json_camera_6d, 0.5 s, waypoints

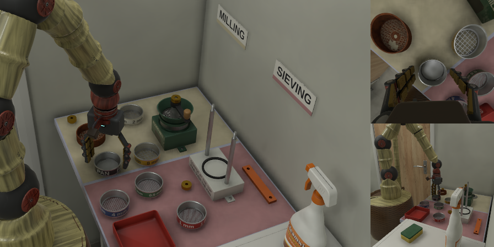R -228 105 1497, -7 77 64, 96 22 -16, 99. Camera 1088, 7 -77 -64
{"arm": {"position": [-0.228, 0.105, 1.497], "rotation": [0.267, -0.599, 0.755, 0.961, 0.223, -0.163], "gripper": 0.099}}

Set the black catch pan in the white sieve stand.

{"arm": {"position": [-0.228, 0.108, 1.499], "rotation": [0.266, -0.601, 0.753, 0.961, 0.222, -0.163], "gripper": 0.075}}
